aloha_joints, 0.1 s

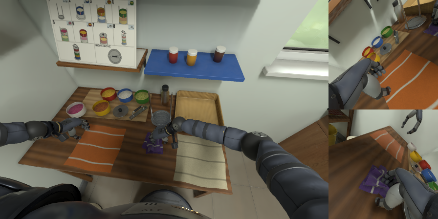R joints 52 11 -94 69 84 -38 -44, 437 84 20, 0 -2 -100, -6 100 -1, 50, tips 15 14 124, 21 79 125, 4 79 125, -12 80 122, -27 82 109. L joints -14 96 -37 104 43 -4 43, 385 487 132, 0 0 -100, -98 20 0, 42, tips 15 -18 124, 21 -75 125, 4 -76 126, -12 -76 122, -27 -78 110. Torso joints 846. Base. Head 8 52. Camera 125 11 751, 61 9 -79, 14 -99 0
[-0.236, 1.684, -0.641, 1.808, 0.754, -0.064, 0.751, 0.44, 0.015, -0.018, 0.124, 0.021, -0.075, 0.125, 0.004, -0.076, 0.126, -0.012, -0.076, 0.122, -0.027, -0.078, 0.110, 0.914, 0.191, -1.648, 1.200, 1.473, -0.659, -0.775, 0.52, 0.015, 0.014, 0.124, 0.021, 0.079, 0.125, 0.004, 0.079, 0.125, -0.012, 0.080, 0.122, -0.027, 0.082, 0.109, 0.846, 0.000, 0.000, 0.000, 0.140, 0.908]

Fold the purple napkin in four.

[-0.237, 1.683, -0.640, 1.808, 0.754, -0.064, 0.750, 0.44, 0.015, -0.018, 0.125, 0.021, -0.075, 0.125, 0.004, -0.076, 0.126, -0.012, -0.076, 0.122, -0.027, -0.078, 0.110, 0.946, 0.202, -1.672, 1.237, 1.477, -0.656, -0.737, 0.52, 0.015, 0.014, 0.124, 0.021, 0.079, 0.125, 0.004, 0.079, 0.125, -0.013, 0.080, 0.122, -0.027, 0.082, 0.109, 0.847, 0.000, 0.000, 0.000, 0.142, 0.908]
